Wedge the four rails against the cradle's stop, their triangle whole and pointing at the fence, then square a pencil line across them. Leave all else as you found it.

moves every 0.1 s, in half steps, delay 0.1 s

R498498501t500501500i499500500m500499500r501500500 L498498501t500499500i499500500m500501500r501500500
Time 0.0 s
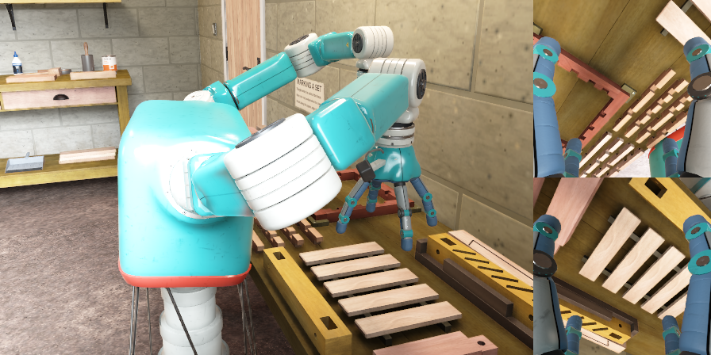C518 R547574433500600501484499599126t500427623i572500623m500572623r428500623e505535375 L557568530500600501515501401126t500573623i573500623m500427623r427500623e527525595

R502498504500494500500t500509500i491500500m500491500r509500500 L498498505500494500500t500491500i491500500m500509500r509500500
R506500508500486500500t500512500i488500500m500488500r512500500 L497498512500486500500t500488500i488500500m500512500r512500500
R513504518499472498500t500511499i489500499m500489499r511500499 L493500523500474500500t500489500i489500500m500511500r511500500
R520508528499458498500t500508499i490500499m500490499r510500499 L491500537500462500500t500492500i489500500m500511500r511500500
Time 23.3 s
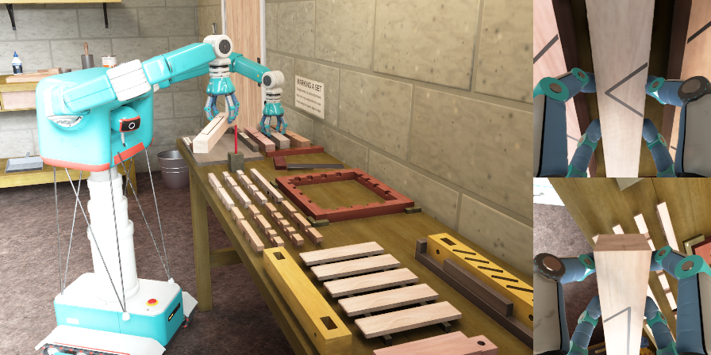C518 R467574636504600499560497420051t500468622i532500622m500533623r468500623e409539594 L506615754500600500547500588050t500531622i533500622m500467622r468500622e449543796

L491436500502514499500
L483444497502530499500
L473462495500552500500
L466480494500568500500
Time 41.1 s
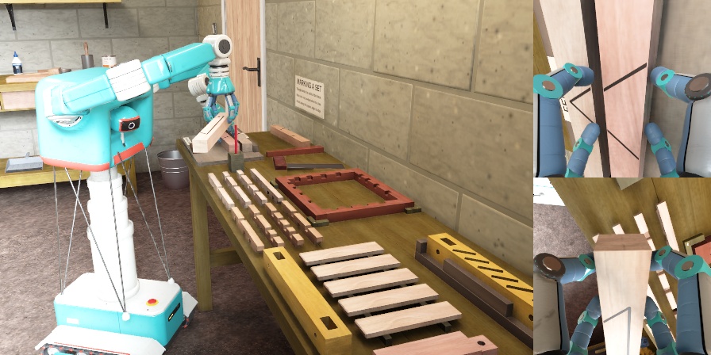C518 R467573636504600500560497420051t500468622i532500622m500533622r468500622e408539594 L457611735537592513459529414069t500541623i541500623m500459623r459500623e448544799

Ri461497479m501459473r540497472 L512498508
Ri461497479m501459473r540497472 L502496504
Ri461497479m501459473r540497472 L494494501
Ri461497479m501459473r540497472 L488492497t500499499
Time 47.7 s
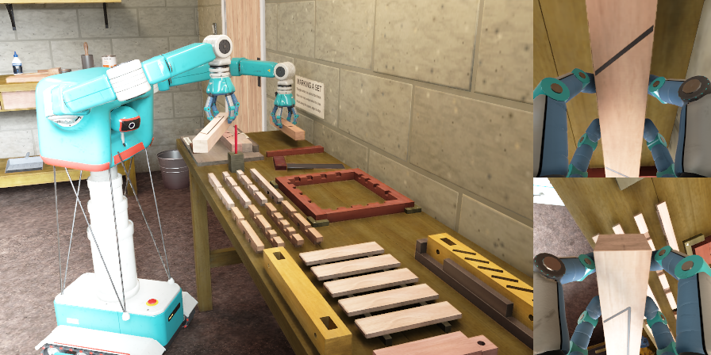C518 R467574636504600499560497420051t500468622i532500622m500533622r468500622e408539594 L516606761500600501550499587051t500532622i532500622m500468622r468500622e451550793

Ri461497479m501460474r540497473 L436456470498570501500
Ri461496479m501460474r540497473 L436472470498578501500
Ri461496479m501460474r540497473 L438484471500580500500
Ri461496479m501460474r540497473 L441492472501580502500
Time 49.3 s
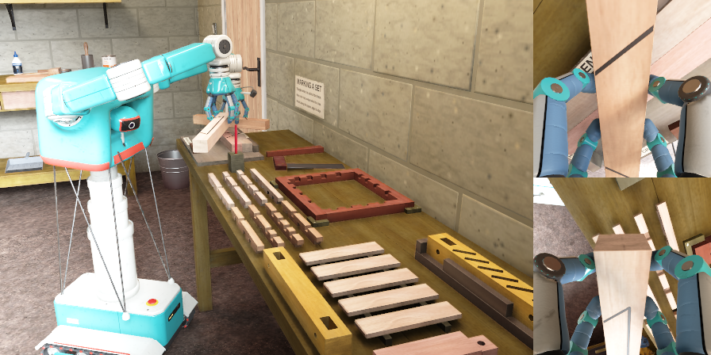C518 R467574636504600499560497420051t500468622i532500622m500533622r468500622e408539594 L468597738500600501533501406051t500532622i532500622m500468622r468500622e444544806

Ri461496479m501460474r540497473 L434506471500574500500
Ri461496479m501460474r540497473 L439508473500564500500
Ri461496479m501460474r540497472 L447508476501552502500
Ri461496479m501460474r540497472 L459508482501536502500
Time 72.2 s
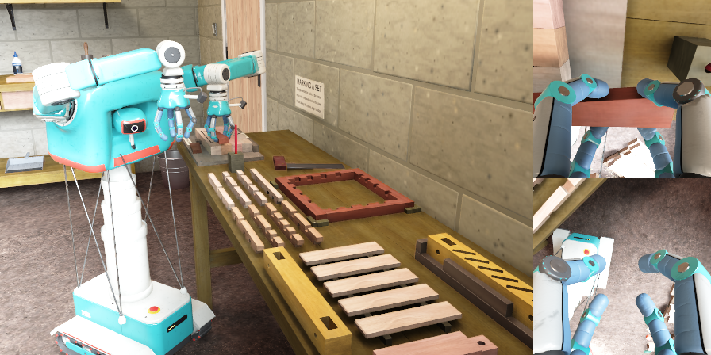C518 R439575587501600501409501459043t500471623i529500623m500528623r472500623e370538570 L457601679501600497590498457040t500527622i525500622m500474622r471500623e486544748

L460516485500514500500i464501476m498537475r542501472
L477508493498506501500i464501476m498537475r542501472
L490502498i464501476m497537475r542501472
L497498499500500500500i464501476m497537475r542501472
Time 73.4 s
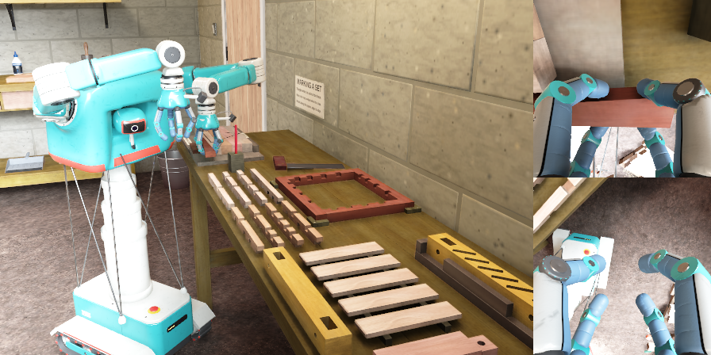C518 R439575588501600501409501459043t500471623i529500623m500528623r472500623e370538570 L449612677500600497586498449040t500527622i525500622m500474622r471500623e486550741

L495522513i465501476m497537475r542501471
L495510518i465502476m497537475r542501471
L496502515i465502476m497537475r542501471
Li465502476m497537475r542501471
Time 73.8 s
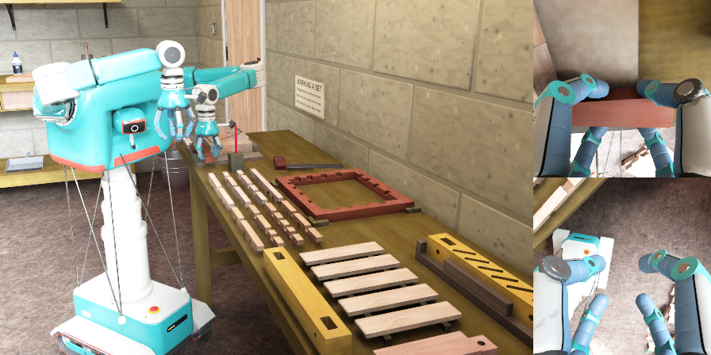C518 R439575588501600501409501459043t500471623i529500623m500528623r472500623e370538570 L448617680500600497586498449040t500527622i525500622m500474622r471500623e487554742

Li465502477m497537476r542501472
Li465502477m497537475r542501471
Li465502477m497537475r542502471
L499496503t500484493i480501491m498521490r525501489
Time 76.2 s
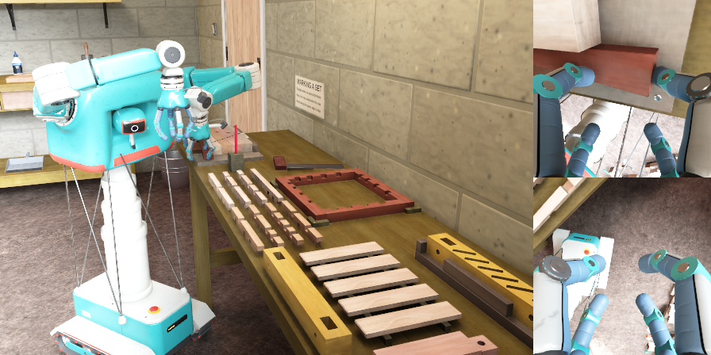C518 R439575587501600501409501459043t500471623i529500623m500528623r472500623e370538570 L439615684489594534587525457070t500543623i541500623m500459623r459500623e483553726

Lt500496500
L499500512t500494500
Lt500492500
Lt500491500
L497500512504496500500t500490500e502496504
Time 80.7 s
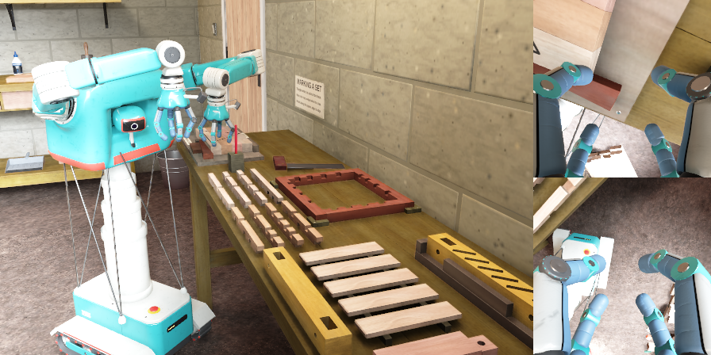C518 R439575588501600501409501459043t500471623i529500623m500528623r472500623e370537570 L459603685495599512600506497072t500543623i543500623m500457624r458500623e485543744

L622508506495432494500
L625508493495438494500
L620512484496444495500
L614512480494448496500
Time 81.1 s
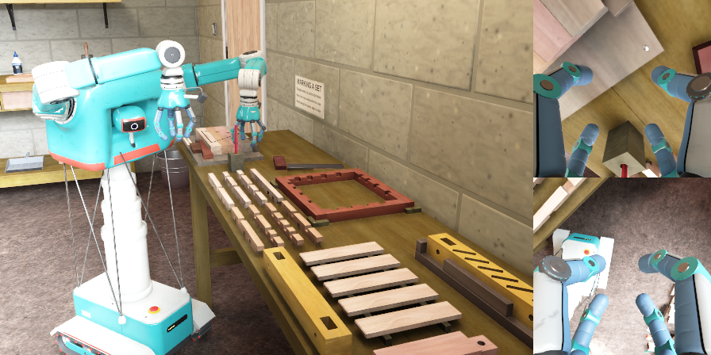C518 R439575588501600501409501459043t500471623i529500623m500528623r472500623e370537570 L482605685495600506591502541072t500543623i543500623m500457624r458500623e486545755

L596510480495456498500
L577506485497464497500
L554504488498476496500
L534500493499484498500
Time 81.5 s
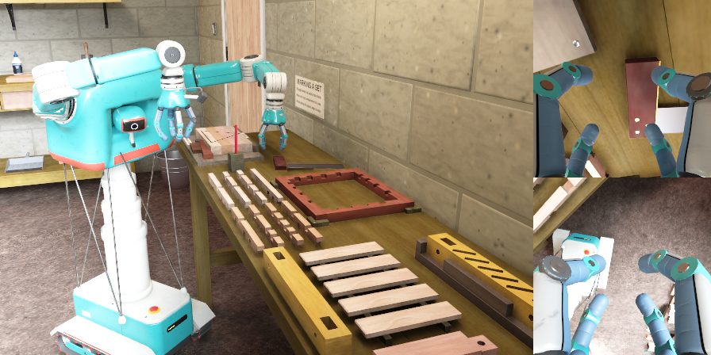C518 R439575588501600501409501459043t500471623i529500623m500528623r472500623e370537570 L506608681495600501570503571072t500543623i543500623m500457624r458500623e487549751

L514498498
L503498501
hold
hold
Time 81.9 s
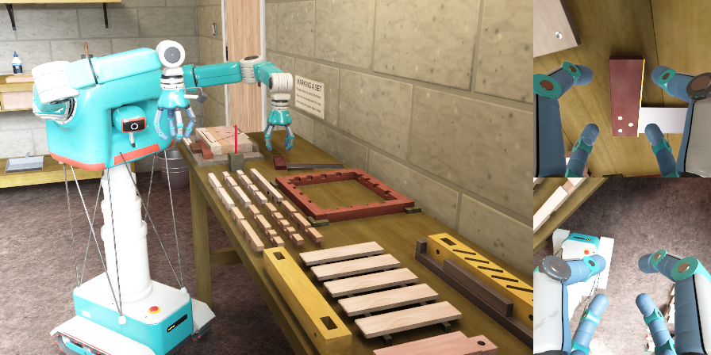C518 R439575588501600501409501459043t500471623i529500623m500528623r472500623e370537570 L509608680496600501567502574072t500543623i543500623m500457624r458500623e487549748

L502508499
L503522497
L501538497
L499544498
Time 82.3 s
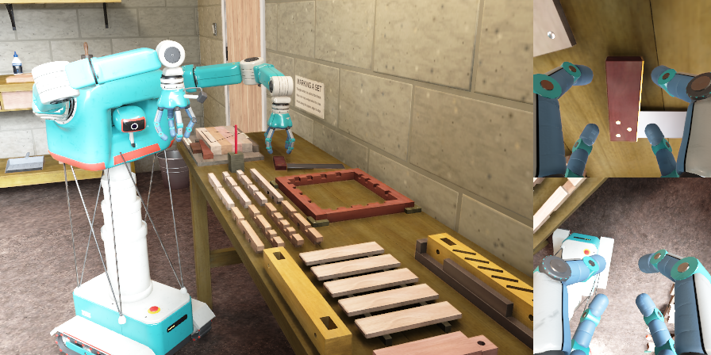C518 R439575588501600501409501459043t500471623i529500623m500528623r472500623e370537570 L510611680496600501567502574072t500543623i543500623m500457624r458500623e487551748

L499538498
L500528500
L498514501
hold
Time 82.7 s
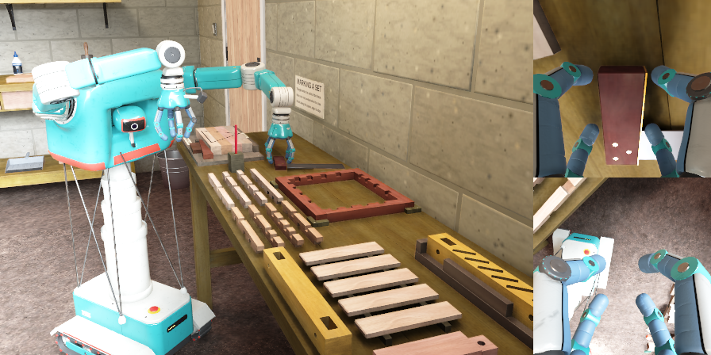C518 R439575587501600501409501459043t500471623i529500623m500528623r472500623e370537570 L510620679496600501567502574072t500543623i543500623m500457624r458500623e487555747

hold
L498496501
hold
hold
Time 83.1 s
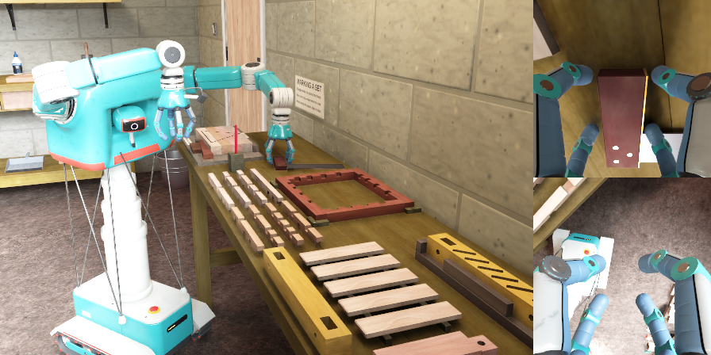C518 R439575588501600501409501459043t500471623i529500623m500528623r472500623e370537570 L510620679496600501567502574072t500543623i543500623m500457624r458500623e487555747

hold
L500494500
hold
L498496501
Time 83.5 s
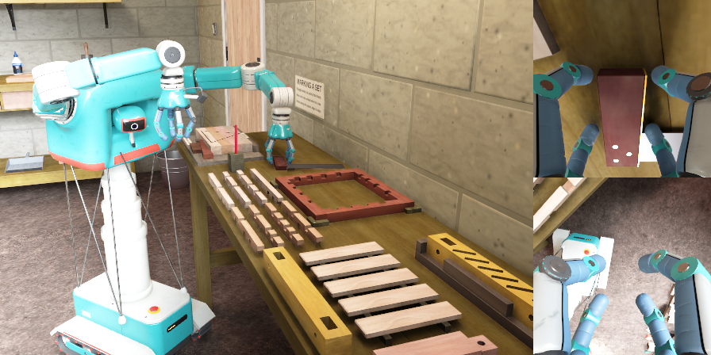C518 R439575588501600501409501459043t500471623i529500623m500528623r472500623e370537570 L510620679496600501567502574072t500543623i543500623m500457624r458500623e487555747

hold
hold
Lt500492500i491500500m500508500r508500500
Lt500488500i488500500m500512500r512500500
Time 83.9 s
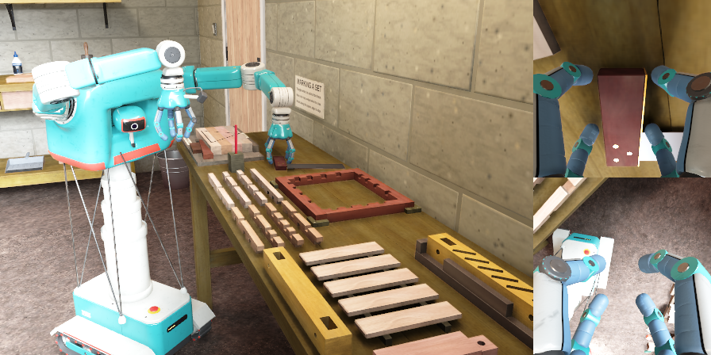C518 R439575588501600501409501459043t500471623i529500623m500528623r472500623e370537570 L510620679496600501567502574072t500542623i542500623m500457624r458500623e487555747

Lt500489500i488500500m500512500r511500500
Lt500492498i488500497m500513497r512500497
Lt500481492i472500488m500528488r528500488
Lt500470485i458500475m500541476r541500476
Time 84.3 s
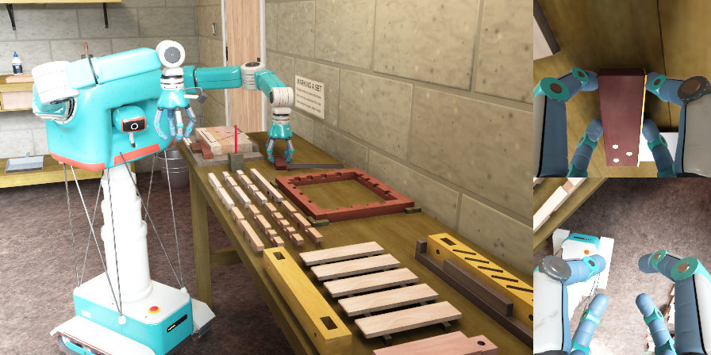C518 R439575588501600501409501459043t500471623i529500623m500528623r472500623e370537570 L510620679496600501567502574054t500534623i534500623m500466624r466500623e487555747

L498490501t500470484i458500474m500541475r542500475
L498478501t500471485i459500475
L496462502m500540476
L490448502i459500476
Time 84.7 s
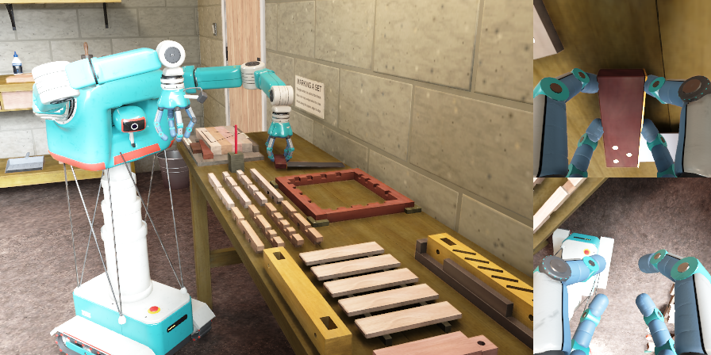C518 R439575588501600501409501459043t500471623i529500623m500528623r472500623e370537570 L510618679495600501567502574050t500532622i533500622m500468622r468500622e487555747

L477446506e499466518
L458454513e497464526
L440458517e496470535
L428458520
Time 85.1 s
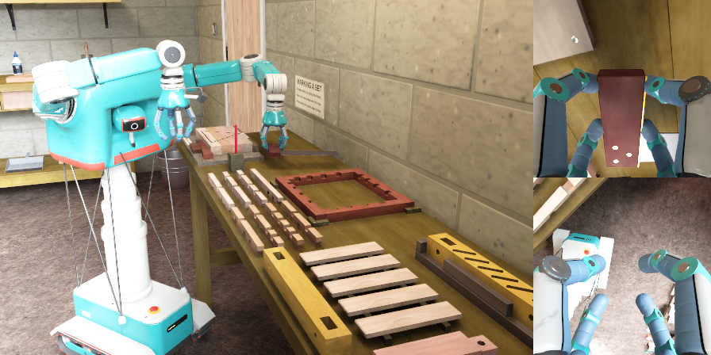C518 R439574587501600501409501459043t500471623i529500623m500528623r472500623e370537570 L503608681496600501567502574050t500532622i533500622m500468622r468500622e487548750

L426460521
L433462518
L446470516
L463478510
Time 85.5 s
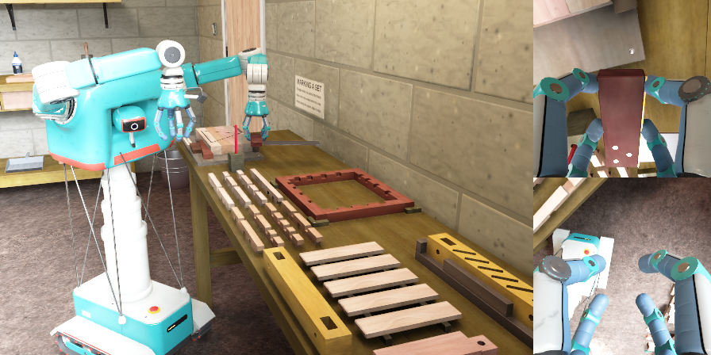C518 R439574588501600501409501459043t500471623i529500623m500528623r472500623e370537570 L490601685496600501567502574050t500532622i533500622m500468622r468500622e486543757

L479486507
hold
L498496501
L500498500499500498500
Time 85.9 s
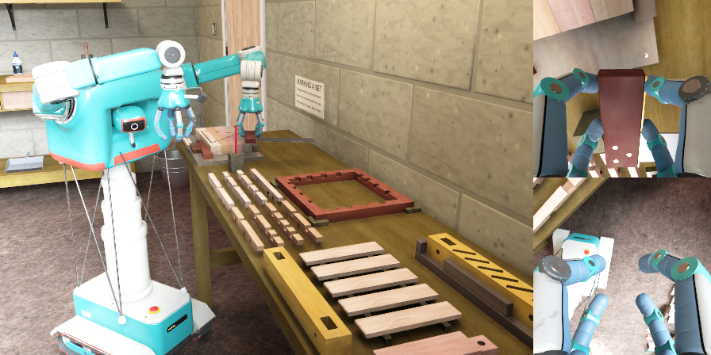C518 R439575588501600501409501459043t500471623i529500623m500528623r472500623e370537570 L485598686495600501567503574050t500532622i533500622m500468622r468500622e485541759

hold
L498496501
B500500503
B498500510
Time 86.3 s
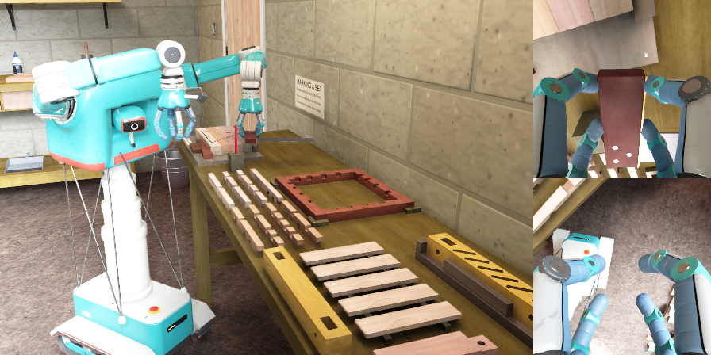C518 R439575588501600501409501459043t500471623i529500623m500528623r472500623e370537570 L485599686496600501567502574050t500532622i533500622m500468622r468500622e485541759

B496500523
B493500535
R500496504 L498496505 B491501545
B490503554
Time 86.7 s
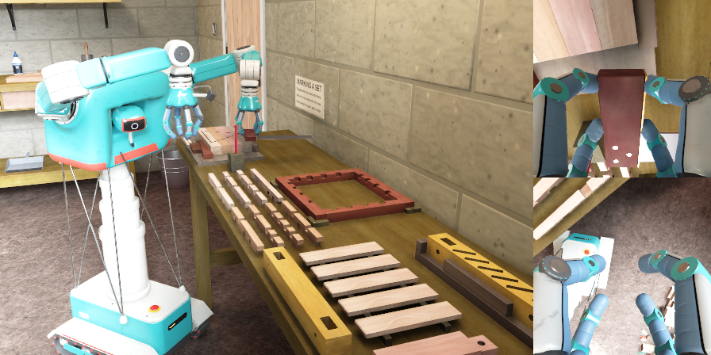C518 R445574594501600501412501453043t500471623i529500623m500528623r472500623e376537570 L483599696496600500561502579050t500532622i533500622m500468622r468500622e480541766

R501498502 B489504564
B487506574
R501498502 L501496502 B486508582
L499496503 B486510590
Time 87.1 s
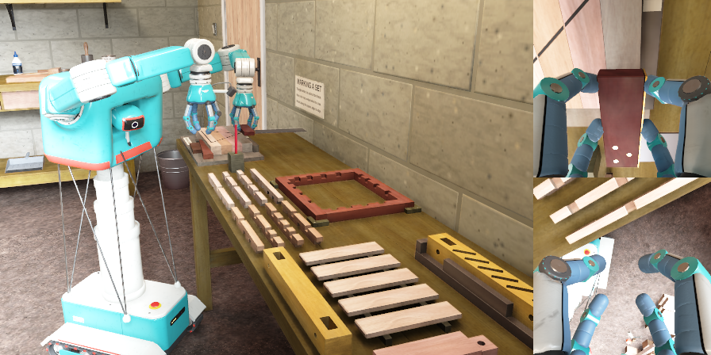C518 R455575607500600501419501441043t500471623i529500623m500528623r472500623e391537575 L478599714496600500550502587050t500532622i533500622m500468622r468500622e464541785

B485512595
B484514596
L497496499499500498500 B485517596
B486519594
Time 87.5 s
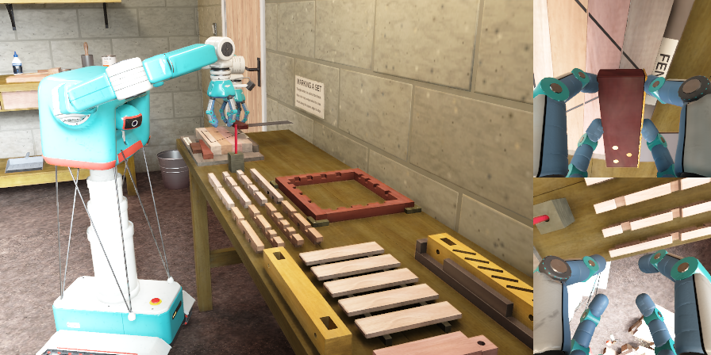C518 R468574632500600501435501424043t500471623i529500623m500528623r472500623e412537585 L466598741496600499528502596050t500532622i533500622m500468622r468500622e439541805

B486522586
B487525576
L499494498 B489527568
B491529554
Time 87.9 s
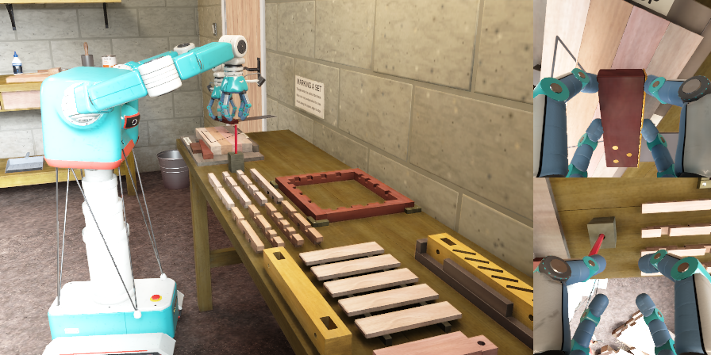C518 R476574654500600501451501413043t500471623i529500623m500528623r472500623e429537597 L452598761497600498509502600050t500532622i533500622m500468622r468500622e413541818

L502498499 B493531537
R498498496 L500496496 B494533520
R497496497
L498494496
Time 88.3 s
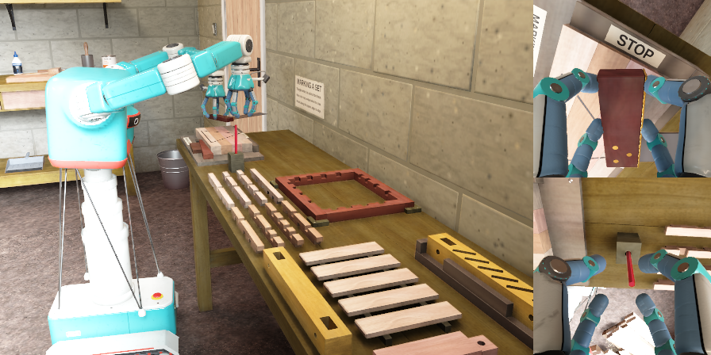C518 R479575666500600501459501409043t500471623i529500623m500528623r472500623e440537606 L447599769497600497501503600050t500532622i533500622m500468622r468500622e399541824

R497496497
hold
hold
R493502494500502500500 L493498485499504498500 B500500500
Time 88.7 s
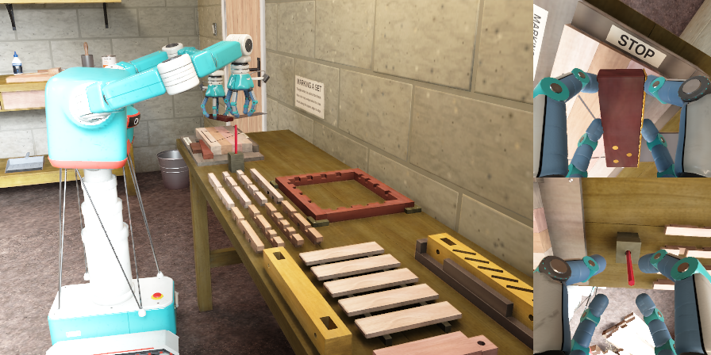C518 R479574665500600501459501409043t500471623i529500623m500528623r472500623e440537606 L447598769497600498500502600050t500532622i533500622m500468622r468500622e399541824

R486508489500504500500 L490498469501508497500
R483516482500506500500 L487502444502514499500
R474516486500506500500 L472502429501520497500
R474510488500504500500 L465502406502526495500
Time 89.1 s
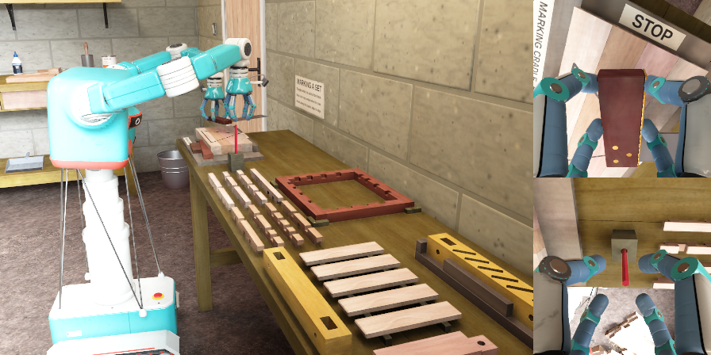C518 R477577663500600501456501410043t500471623i529500623m500528623r472500623e439538602 L445600761497600498508502600050t500532622i533500622m500468622r468500622e403541821

R486510484500504500500 L470506386503532497500
R493506490500504500500 L470510377504534498500i459501476r541501476
L467508381503532497500i459501476r541501476
R494496496 L469504395501528497500i459501476r541501476
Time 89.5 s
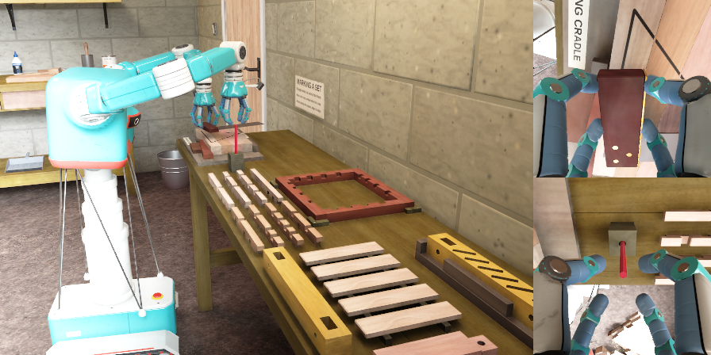C518 R474580661500600501454501411043t500471623i529500623m500528623r472500623e437539599 L439601740498600501529500596050t500532622i533500622m500468622r468500622e412541807

R497496497 L477502416501524497500i459501476r541501476
L484502441502516499500i459501476r541501476
L490500463500510500500i459501476r541501476
L494498483i459501476r541501476
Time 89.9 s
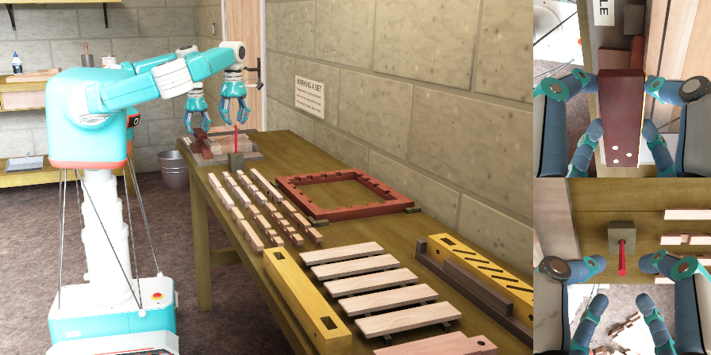C518 R474579660500600501454501411043t500471623i529500623m500528623r472500623e437539598 L433603720499600503546498589050t500532622i533500622m500468622r468500622e419542791

Li459501476r541501476
L498496501499500498500i459501476r541501476
Li459501476r541501476
R497500499t500504500i497500500m500496500r503500500 L497498499i459502476r541502476
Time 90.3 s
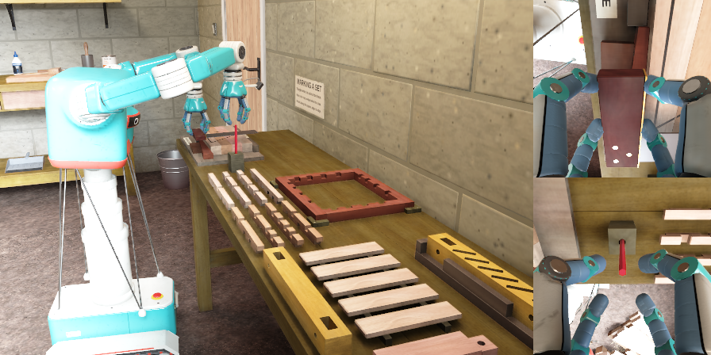C518 R474579660500600501454501411043t500471623i529500623m500528623r472500623e437538598 L433603719500600502547498588050t500532622i533500622m500468622r468500622e420542789

R499510498t500512500i489500500m500488500r511500500 L502508499i459502476m501540477r541502476
R499524498i489500500m500489500 L504518500500500500500i459502476m501540477r541502476
R497544499t500504498i494500498m500493497r506500498 L510522502i459502476m501540477r541502476
R497560499t500514493i479500490m500479489r520500490 L512520503498500501500i459502476m501540476r541502476
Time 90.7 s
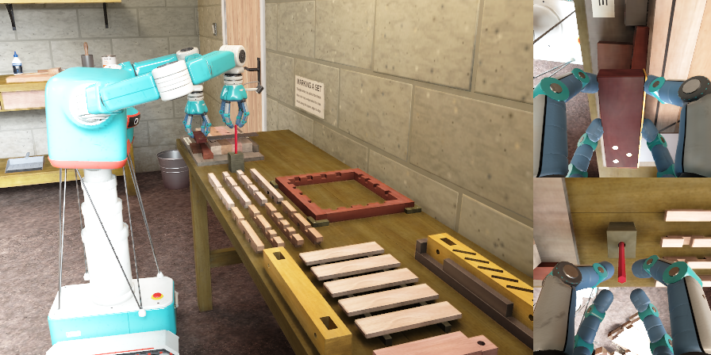C518 R474582660500600501454501411026t500481623i521500623m500520624r479500623e437540598 L434606719499600502547498588050t500532622i533500622m500468622r468500622e420543789

R497566499t500503499i496500499m500495498r504500499 L510514502i459502476m501540476r541502476
R498564501t500511496i485500493m500485493r515500493 L505506502498500501500i459502476m501540477r541502476
R498550501t500515491i479500486m500479486r521500486 L505500502i459502476m501540476r541502476
R498532501t500515491i480500487m500481487r520500487 Lt500472486i459502476m501540476r541502476
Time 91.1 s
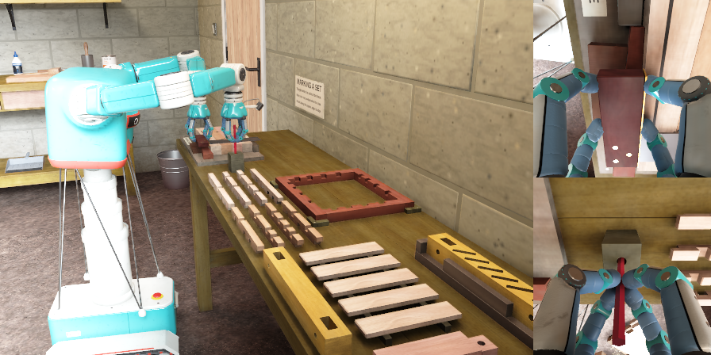C518 R474596660500600501454501411006t500489620i510500619m500508618r490500619e438546597 L435609719498600501547500588050t500532622i533500622m500468622r468500622e421546789

R499526498t500510494i488500493m500488493r513500493 Li459502476m501540476r541502476
R498524496t500507496i491500495m500491495r510500495 Li459502476m501540476r541502476
Rt500506497i493500496m500493497r508500496 Li459502476m501540476r541502476
Rt500505498i494500497m500494498r507500497 Li459502476m501540476r541502476
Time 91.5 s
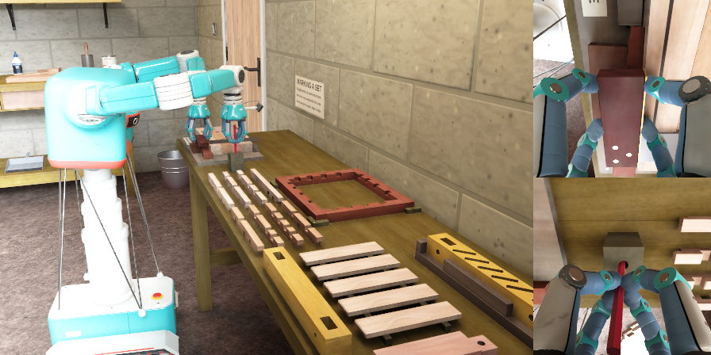C518 R474598661501600502454502411002t500490619i507500617m500506616r492500617e438547596 L435609719498600501547500588050t500532622i533500622m500468622r468500622e421546789

R498522496t500504498i495500498m500496498r505500498 Li459502476m501540476r541502476
R498512496t500501500i498500500m500498500r502500500 Li459502476m501540476r541502476
R500502496t500499500i500500501m500501500r499500500 Li459502476m501540476r541502476
R500500496t500498500i502500500m500502500r498500500 Li459502476m501540476r541502476
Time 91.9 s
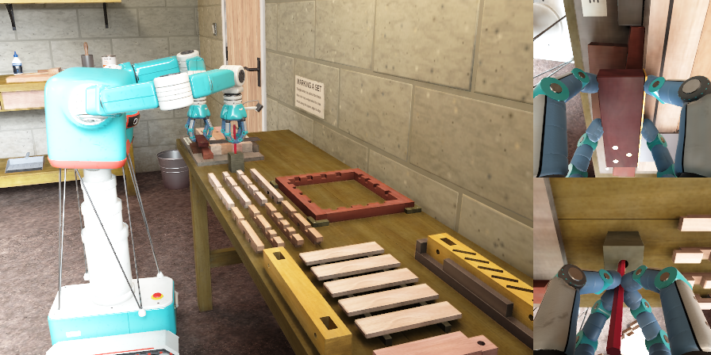C518 R473598661501600501454502411003t500490619i508500617m500506617r491500617e438547596 L435609719498600501547500588050t500532622i533500622m500468622r468500622e421546789

Rt500498500 Li459502476m501540476r541502476
R499508498 Li459502476m501540476r541502476
R500512500i501500500 Li459502476m501540476r541502476
R500512500 Li459502476m501540476r541502476
